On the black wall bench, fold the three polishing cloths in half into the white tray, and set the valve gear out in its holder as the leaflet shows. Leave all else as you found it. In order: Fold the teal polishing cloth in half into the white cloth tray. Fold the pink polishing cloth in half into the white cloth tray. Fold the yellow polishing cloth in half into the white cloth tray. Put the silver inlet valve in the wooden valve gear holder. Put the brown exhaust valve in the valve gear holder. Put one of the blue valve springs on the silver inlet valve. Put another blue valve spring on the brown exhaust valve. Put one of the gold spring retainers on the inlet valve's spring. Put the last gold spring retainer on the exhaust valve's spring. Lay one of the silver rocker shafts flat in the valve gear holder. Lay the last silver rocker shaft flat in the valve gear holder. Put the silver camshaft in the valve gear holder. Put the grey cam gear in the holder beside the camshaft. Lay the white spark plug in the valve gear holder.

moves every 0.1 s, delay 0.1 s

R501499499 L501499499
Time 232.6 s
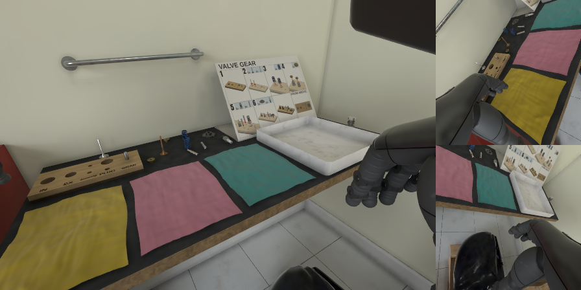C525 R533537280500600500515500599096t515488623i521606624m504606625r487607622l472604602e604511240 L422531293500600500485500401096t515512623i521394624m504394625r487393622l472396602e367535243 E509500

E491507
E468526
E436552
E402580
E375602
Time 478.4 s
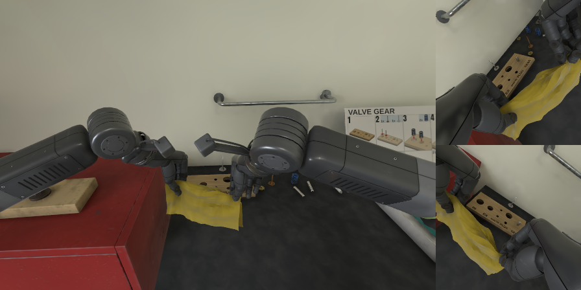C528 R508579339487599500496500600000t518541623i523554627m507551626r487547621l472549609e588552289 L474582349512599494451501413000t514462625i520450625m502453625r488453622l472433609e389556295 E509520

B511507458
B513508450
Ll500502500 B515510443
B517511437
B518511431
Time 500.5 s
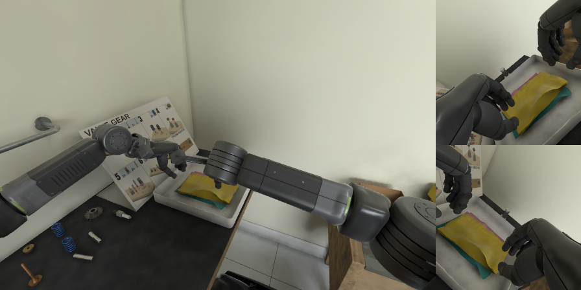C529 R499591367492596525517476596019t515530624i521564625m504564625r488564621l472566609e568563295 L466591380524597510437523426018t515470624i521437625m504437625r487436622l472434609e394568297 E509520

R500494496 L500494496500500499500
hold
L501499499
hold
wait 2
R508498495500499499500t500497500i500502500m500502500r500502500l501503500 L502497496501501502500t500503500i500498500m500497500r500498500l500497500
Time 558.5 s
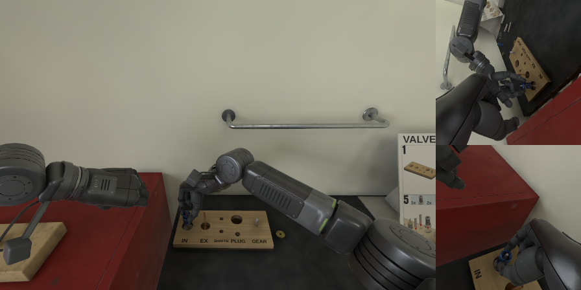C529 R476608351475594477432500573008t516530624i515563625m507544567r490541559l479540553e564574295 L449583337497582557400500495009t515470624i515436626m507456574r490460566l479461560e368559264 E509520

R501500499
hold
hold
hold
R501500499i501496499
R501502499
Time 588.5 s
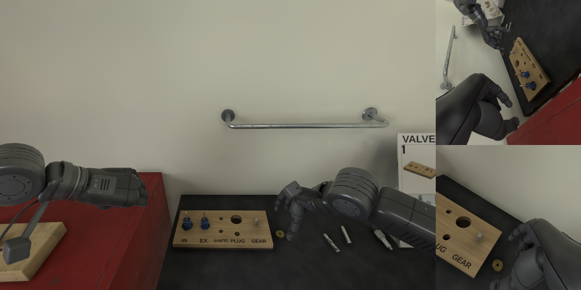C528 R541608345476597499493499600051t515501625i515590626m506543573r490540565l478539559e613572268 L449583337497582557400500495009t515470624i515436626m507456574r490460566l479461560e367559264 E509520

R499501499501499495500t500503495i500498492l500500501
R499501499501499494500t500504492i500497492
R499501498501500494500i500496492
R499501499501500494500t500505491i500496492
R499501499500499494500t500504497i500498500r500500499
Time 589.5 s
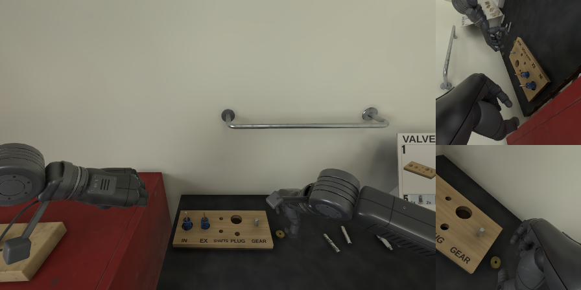C528 R541611345495600500490499599029t516516608i516577608m506544574r490540566l479539559e609571273 L449583337497582557400500495009t515470624i515436626m507456574r490460566l479461560e367559264 E509520

R500507499500500497500t501505499i500496500
R500510499500500498500t500503499i500498499m500500499r500501499l500500499
R501513499t500502500i500498500m499500500r500501500l501500500
R501512499t500499500m499500500
R501509499t500502499i500496499m500500498r500500498l501500498
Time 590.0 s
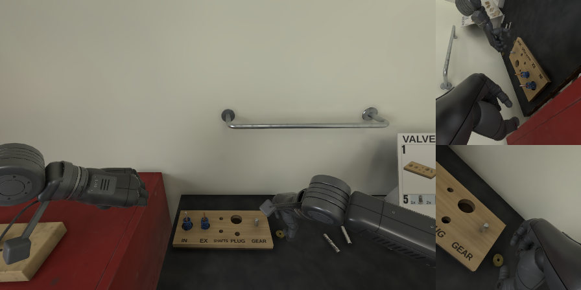C528 R541615345500600500489500599023t516520606i517573607m506544574r490540566l478539559e608572274 L449583337497582557400500495009t515470624i515436626m507456574r490460566l479461560e367559264 E509520

Rt500499500i500499500m501500500r501500500l500499500
Rt500502500i500498500m501500499r500500499l500500499
Rt501500501i500502501m500500501r500500501l500500501
hold
R501499499
R501500499
R501502499
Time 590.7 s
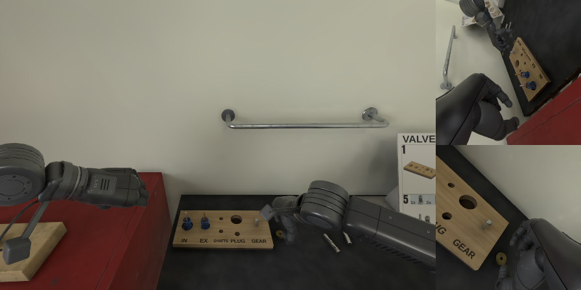C528 R541617345500600500489500599022t517521607i517573608m506544574r490540566l479539559e608573274 L449583337497582557400500495009t515470624i515436626m507456574r490460566l479461560e367559264 E509520

R502506499
R502508499
R502510500
R502510500501500501500e501502499
R501509500
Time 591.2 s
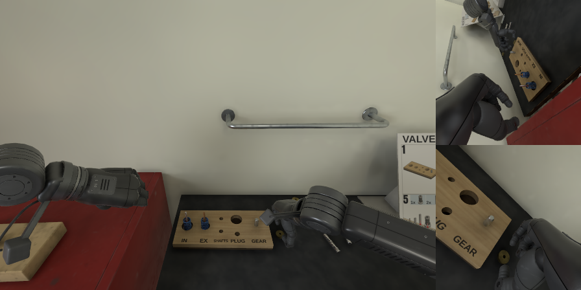C528 R541621345500600500489500599022t517521607i517573608m506544574r490540566l479539559e608575273 L449583337497582557400500495009t515470624i515436626m507456574r490460566l479461560e367559264 E509520

R502506499
R501503499
R501501499
hold
hold
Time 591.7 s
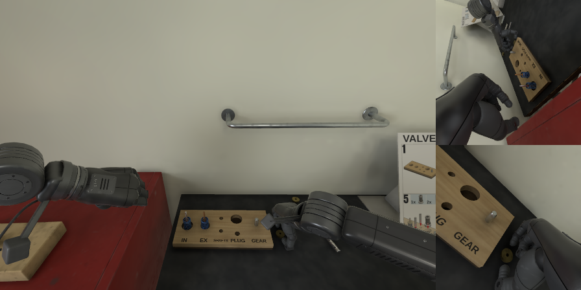C529 R541624345500600501489499599022t517521607i517573608m506544574r490540566l479539559e608575273 L449583337497582557400500495009t515470624i515436626m507456574r490460566l479461560e367558264 E509520

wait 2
R500500499
R500501499
hold
R501501499
hold
R501501499
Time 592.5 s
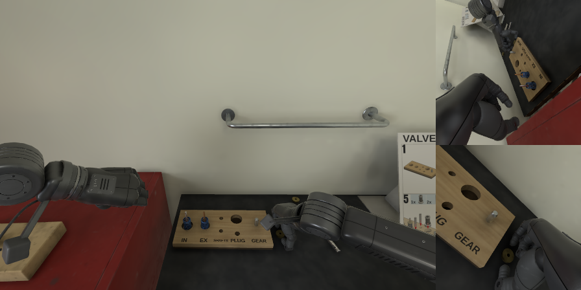C529 R541624345500600501489499599022t517521607i517573608m506544574r490540566l479539559e608576273 L449583337497582557400500495009t515470624i515436626m507456574r490460566l479461560e367558264 E509520

hold
R501501499
hold
R501501499
hold
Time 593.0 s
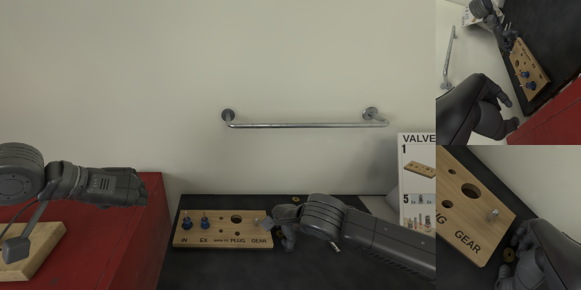C529 R541625345500600501489499599022t517521607i517573608m506544574r490540566l479539559e608576273 L449583337497582557400500495009t515470624i515436626m507456574r490460566l479461560e367558264 E509520

Ri500499500
hold
Rt499501499
Ri499500500
Ri499499500
Rt501505500i501495500
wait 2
R500500499i500496500
R500500499i500496501
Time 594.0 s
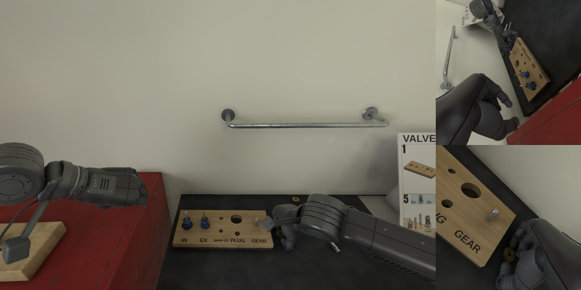C529 R542625345500600501489499599015t517526606i518568607m506544574r490540566l479539559e608576272 L449583337497582557400500495009t515470624i515436626m507456574r490460566l479461560e367559264 E509520

Rt500502501i500496501
Rt500503500i500496500
Rt500504500i500495500
Rt500504500i500498500
Rt500501499i500498499
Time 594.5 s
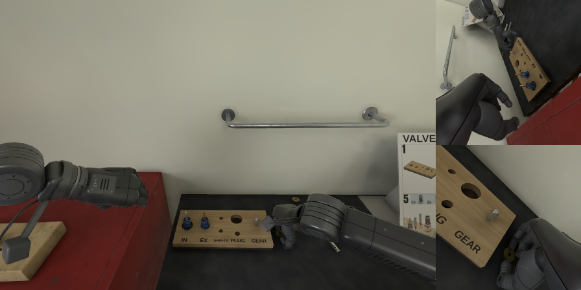C529 R541625345500600501489499599010t517529607i518564608m506543574r490540566l479539559e608576273 L449583337497582557400500495009t515470624i515436626m507456574r490460566l479461560e367559264 E509520

Rt501502498i501496498m500500497r500500497l500500497
Rl501500497
Rt501503499m500500497r500500497
Rt500503499m500500497r500500497l501501498
hold
Rt499502499m500500497r500500497l500500498
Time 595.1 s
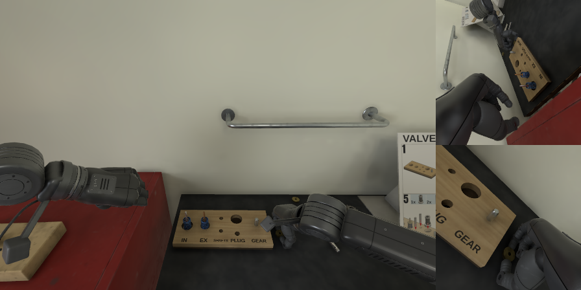C529 R541626345500600501489499599009t518530606i518563607m506544570r490540562l479539556e608576273 L449583337497582557400500495009t515470624i515436626m507456574r490460566l479461560e367559264 E509520

Rm500500497r500500497l500500498
hold
Rm500501498r500501498l500501498
hold
hold
R500497499m500500499r500502499
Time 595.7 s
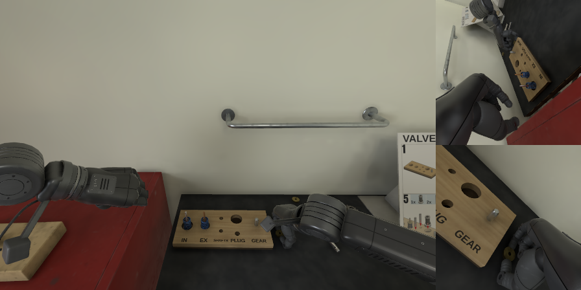C529 R541626345500600501489499599009t518530606i518564607m506545565r490541558l478541552e608576273 L449583337497582557400500495009t515470624i515436626m507456574r490460566l479461560e367558264 E509520

R500495499
R500492499
R501490499500500500500
R501488499
R501488499
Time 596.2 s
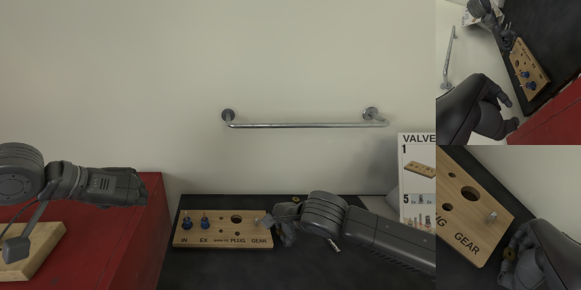C529 R541623345500600500489500599009t517530606i518564607m506544564r490543557l478541552e608575273 L449583337497582557400500495009t515470624i515436626m507456574r490460566l479461560e367558264 E509520

R501488500
R501489500
hold
hold
hold
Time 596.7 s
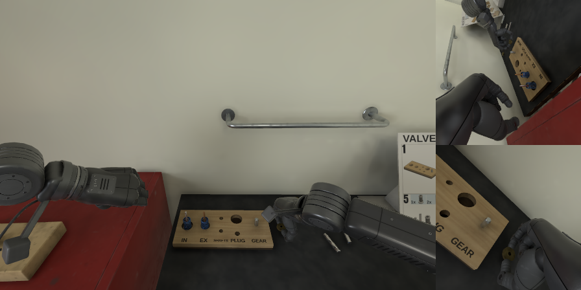C529 R541619345500600500489500599009t517530606i518564607m506544564r490543557l478541552e608573273 L449583337497582557400500495009t515470624i515436626m507456574r490460566l479461560e367558264 E509520

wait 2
R500493499
R500487499
R499479499
R498475499
R497473499
R496474499500499500500
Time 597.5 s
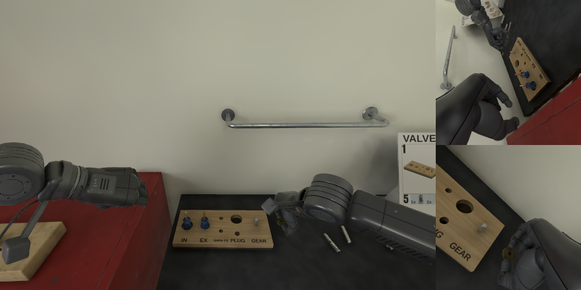C529 R541612345500600500489500599009t517530606i518564607m506544564r490543557l478541552e608571274 L449583337497582557400500495009t515470624i515436626m507456574r490460566l479461560e367558264 E509520

R492479500500497500500e495488506
R486485500500494500500e493490508
R479492501500492500500
R476496501500490500500
R474498502500489500500
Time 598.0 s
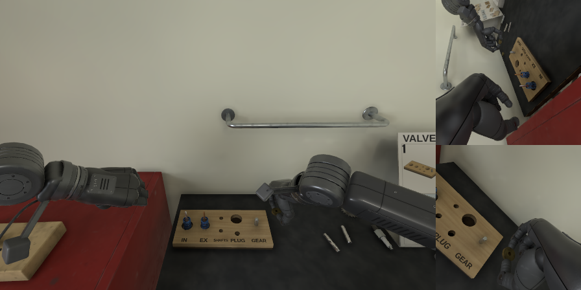C529 R535603345500600500483500598009t517530606i518564607m506544564r490543557l478541552e605566277 L449582337497582557400500495009t515470624i515436626m507456574r490460566l479461560e367558264 E509520

R474498502500489500500
R474499502500489500500
R474498501500489501500
R474498501500489501500
R473498501500490500500
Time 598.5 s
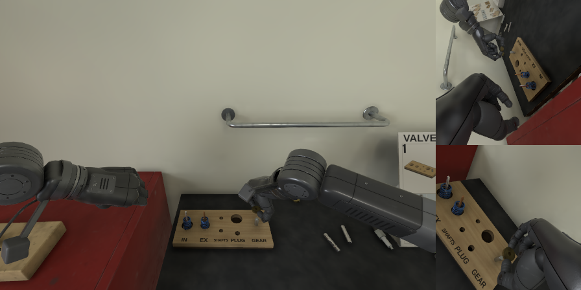C529 R522603347500600500464500593009t517530606i518564607m506544564r490543557l478541552e598566283 L449582337497582557400500495009t515470624i515436626m507456574r490460566l479461560e367558264 E509520

R474499502501490500500e482497510
R473498502501489500500
R474498501500489501500
R474498501500489501500
R475499502500489500500
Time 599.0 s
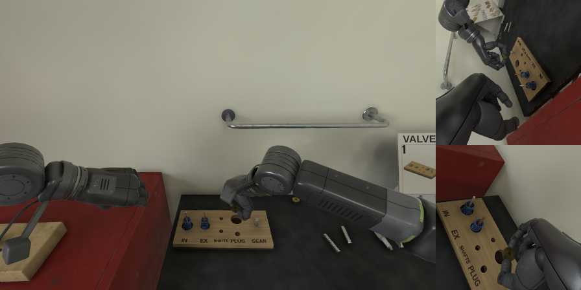C529 R509603348500600500448500585009t517530606i518564607m506544564r490543557l478541552e589566288 L449583337497582557400500495009t515470624i515436626m507456574r490460566l479461560e367559264 E509520

R474498502501489500500
R474498501501490500500
R474498501500490500500
R474498501500489500500
R474498502500489501500
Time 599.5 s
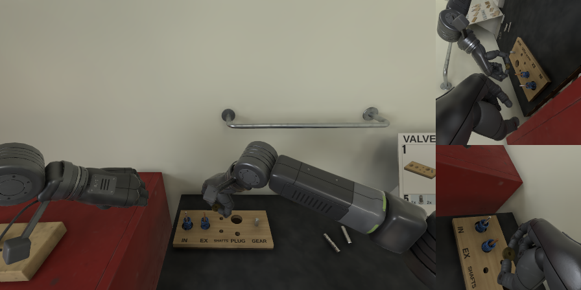C529 R495603350500600500433500574009t517530606i518564607m506544564r490543557l478541552e579566292 L449583337497582557400500495009t515470624i515436626m507456574r490460566l479461560e367559264 E509520

R474498502501490501500
R474500501500491500500
R474502500500493500500e475498505
R476505500
R481505500
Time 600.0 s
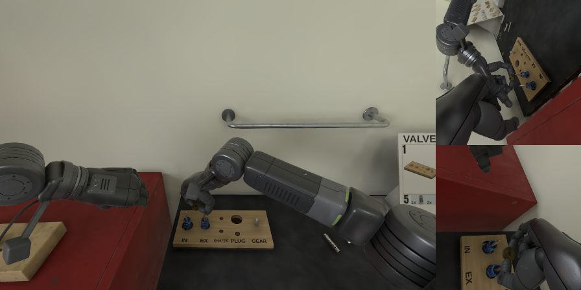C529 R482603351500600499422500562009t517530606i518564607m506544564r490543557l478541552e567566295 L449583337497582557400500495009t515470624i515436626m507456574r490460566l479461560e367558264 E509520

R486505499
R493502499
R498500499501500500500
hold
hold
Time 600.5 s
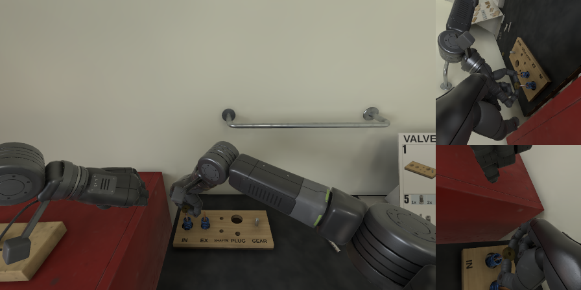C529 R476605351500600500421500562009t517530606i518564607m506544564r490543557l478541552e561567296 L449583337497582557400500495009t515470624i515436626m507456574r490460566l479461560e368558264 E509520

hold
R501500499
hold
R501501500
R501500500
hold
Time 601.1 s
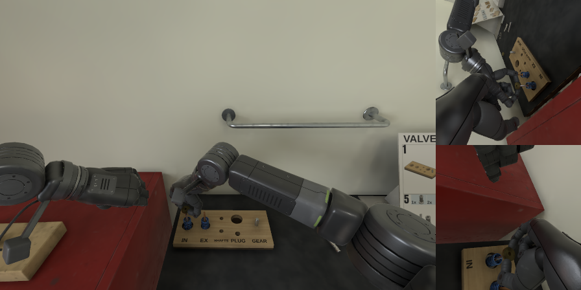C529 R476606351500600500421500562009t517530606i518564607m506544564r490543557l478541552e562567296 L449583337497582557400500495009t515470624i515436626m507456574r490460566l479461560e368558264 E509520

hold
R501500498
R501501498
hold
hold
hold
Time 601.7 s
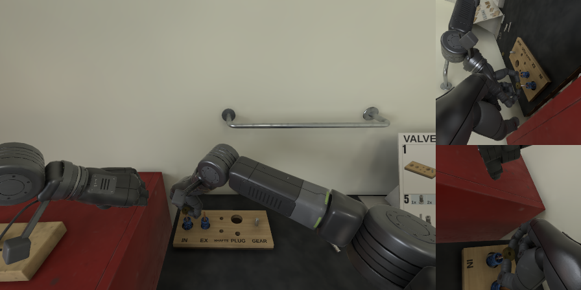C529 R476607351500600500421500562009t517530606i518564607m506544564r490543557l478541552e562568296 L449583337497582557400500495009t515470624i515436626m507456574r490460566l479461560e368558264 E509520

hold
R501499499
hold
R501500499
R500500499
R500500499
R500500499
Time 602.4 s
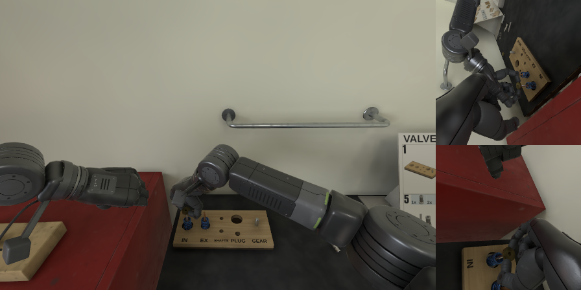C529 R476607351500600500421500562009t517530606i518564607m506544564r490543557l478541552e562568296 L449583337497582557400500495009t515470624i515436626m507456574r490460566l479461560e367558264 E509520

R501500499
R501500499
R501500499
hold
R501500499
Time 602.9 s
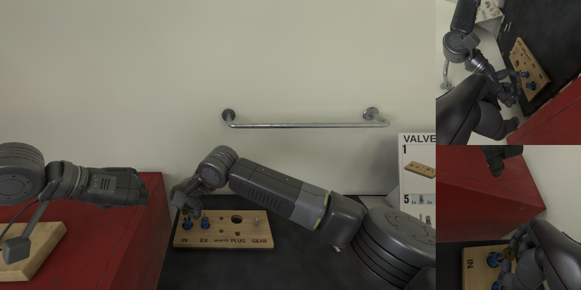C529 R476608351500600500421500562009t517530606i518564607m506544564r490543557l478541552e561568296 L449583337497582557400500495009t515470624i515436626m507456574r490460566l479461560e368558264 E509520

Rt500501500i500495498
R501500499
R501500499
hold
R501500498
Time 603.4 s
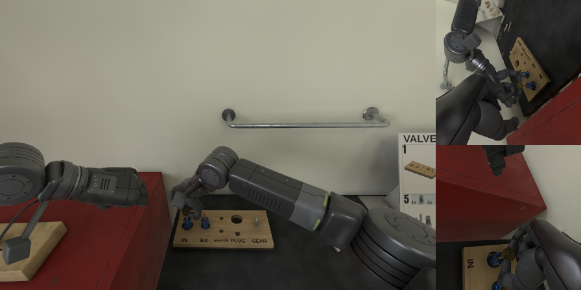C529 R476608352500600500421500562009t518529607i518563607m506544564r490543557l478541552e561568296 L449583337497582557400500495009t515470624i515436626m507456574r490460566l479461560e368558264 E509520

hold
hold
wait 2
R501501500
R501502500
R500504499
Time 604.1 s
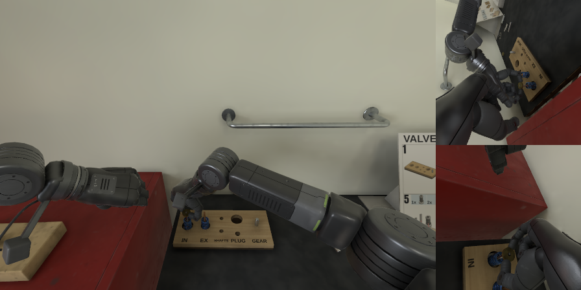C529 R476609352500600500421500562009t518529607i518563607m506544564r490543557l478541552e562569296 L449583337497582557400500495009t515470624i515436626m507456574r490460566l479461560e368558264 E509520

R500504499
R501504499
R501503499
R501503498
R501504498
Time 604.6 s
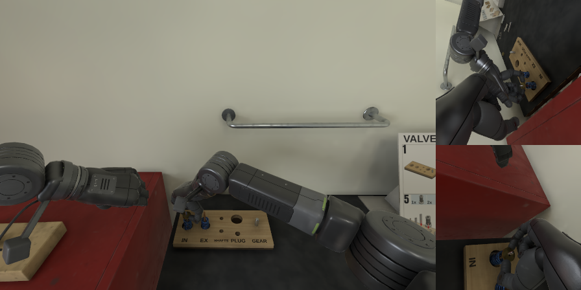C529 R476612352500600500421500562009t518529607i518563607m506544564r490543557l478541552e561570295 L449583337497582557400500495009t515470624i515436626m507456574r490460566l479461560e368558264 E509520

R501503499
R501502499
R500501499
R500501499
hold
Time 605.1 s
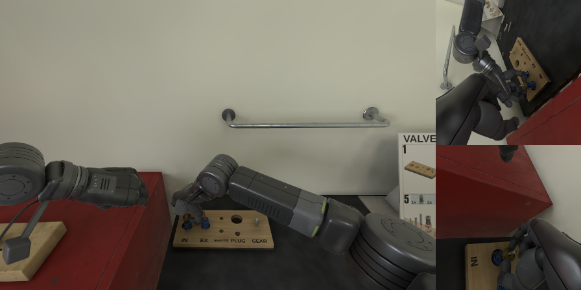C529 R476613351500600500421500562009t518529607i518563607m506544564r490543557l478541552e562571295 L449583337497582557400500495009t515470624i515436626m507456574r490460566l479461560e368558264 E509520

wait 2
Rt500501499i500498499
Rt499500500i500499500
Rt500499500i500501500
R501499499t500498500i500502500
Rt500497500i500502500
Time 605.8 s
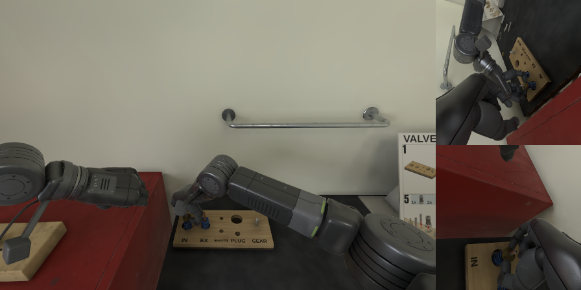C529 R476614352500600500421500562010t517529607i518564608m506544564r490543557l478541552e561571295 L449583337497582557400500495009t515470624i515436626m507456574r490460566l479461560e368558264 E509520

Rt500497500i500503499
Rt499495500i499505500m500499504r500499502l500499502
Rm500500506r500500504l500499504
Rm500499507l500499503
Ri500501500m500500505r499500504
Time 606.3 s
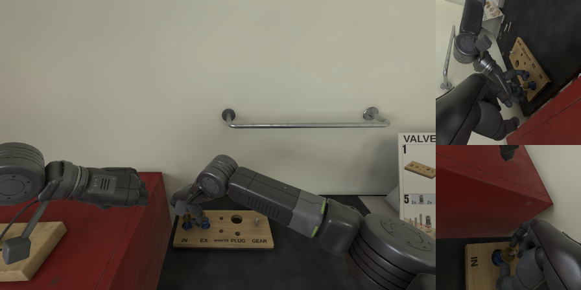C529 R476614352500600500421500562019t517523607i517570607m506544568r490542559l478540554e561571295 L449583337497582557400500495009t515470624i515436626m507456574r490460566l479461560e368558264 E509520

Ri500501500m500500504l500500502
hold
Rr500500502
Rl501500502
hold
R501498499r500499501
R501495499t500501499l500500501
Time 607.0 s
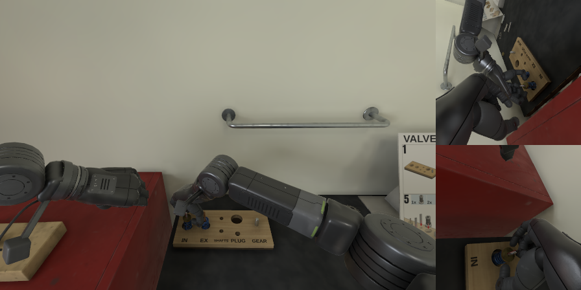C529 R476614352500600500421500562020t516522607i517571608m506544574r490542565l479539559e561571295 L449583337497582557400500495009t515470624i515436626m507456574r490460566l479461560e368558264 E509520

R501491499
R501486499r500499501
R501482499
R501479499
R501479499
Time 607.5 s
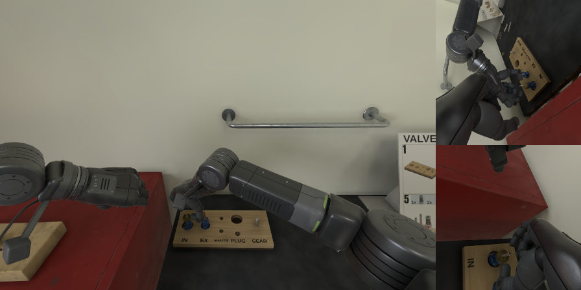C529 R476608352500600500421500562019t516523606i517571608m506544574r490540566l478539559e561569295 L449583337497582557400500495009t515470624i515436626m507456574r490460566l479461560e368558264 E509520

R501483499e498487502
R501488499e498490501
R501493499
hold
hold
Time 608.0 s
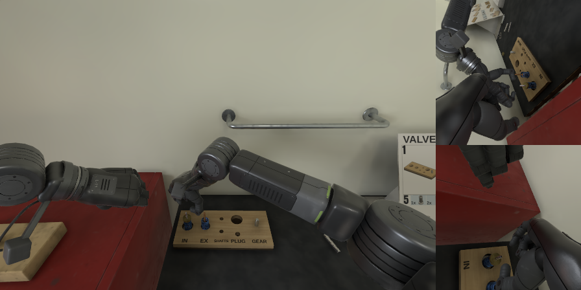C528 R476603352500600500421500562019t516523606i517571608m506544574r490540566l478539559e561565296 L449583337497582557400500495009t515470624i515436626m507456574r490460566l479461560e368559264 E509520

R501499499
hold
R505499499500502500500
R513498498499505501500
R524498498499509501500
R534498498498513502500
R540498498498515502500
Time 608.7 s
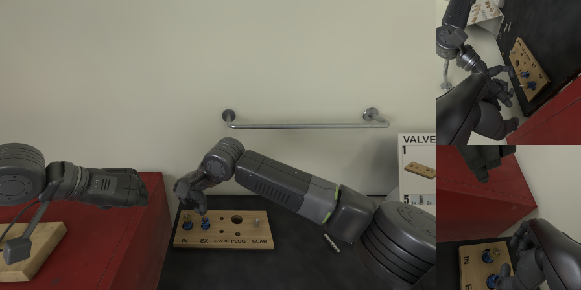C529 R481602352499600499425500566019t516523606i517571608m506544574r490540566l478539559e566565295 L449583337497582557400500495009t515470624i515436626m507456574r490460566l479461560e368559264 E509520

R542497498498516502500
R541497497498516502500
R539498497498516502500e531498490
R536499499499516502500
R533500500499517502500
